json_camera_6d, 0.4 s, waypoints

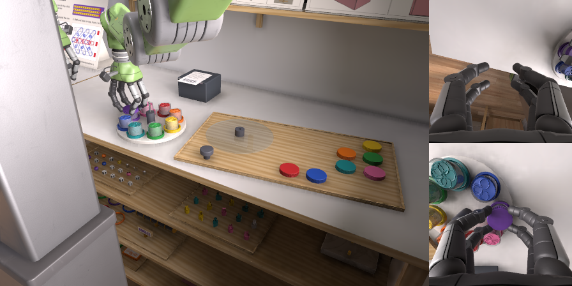R -259 -110 1005, -1 85 52, -88 -26 40, 25, tips 19 -21 145, 18 20 145, -18 20 145, -18 -22 145. L -465 -200 987, -1 86 51, 96 16 -25, 40, tips 18 28 147, 18 -28 147, -18 -28 146, -18 28 147. Base. Camera 1277, 1 -86 -52
{"right": {"position": [-0.259, -0.110, 1.005], "rotation": [-0.474, 0.455, -0.754, -0.881, -0.255, 0.399], "gripper": 0.025, "thumb": [0.019, -0.021, 0.145], "index": [0.018, 0.020, 0.145], "middle": [-0.018, 0.020, 0.145], "ring": [-0.018, -0.022, 0.145]}, "left": {"position": [-0.465, -0.200, 0.987], "rotation": [0.293, -0.490, 0.821, 0.956, 0.159, -0.246], "gripper": 0.040, "thumb": [0.018, 0.028, 0.147], "index": [0.018, -0.028, 0.147], "middle": [-0.018, -0.028, 0.146], "ring": [-0.018, 0.028, 0.147]}, "base": [0.000, 0.000, 0.000]}

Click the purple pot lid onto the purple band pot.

{"right": {"position": [-0.258, -0.106, 1.006], "rotation": [-0.472, 0.452, -0.757, -0.882, -0.250, 0.400], "gripper": 0.025, "thumb": [0.019, -0.022, 0.145], "index": [0.018, 0.021, 0.145], "middle": [-0.018, 0.021, 0.145], "ring": [-0.018, -0.023, 0.145]}, "left": {"position": [-0.465, -0.201, 0.988], "rotation": [0.292, -0.489, 0.822, 0.956, 0.159, -0.246], "gripper": 0.040, "thumb": [0.018, 0.029, 0.147], "index": [0.018, -0.027, 0.147], "middle": [-0.018, -0.028, 0.146], "ring": [-0.018, 0.029, 0.147]}, "base": [0.000, 0.000, 0.000]}
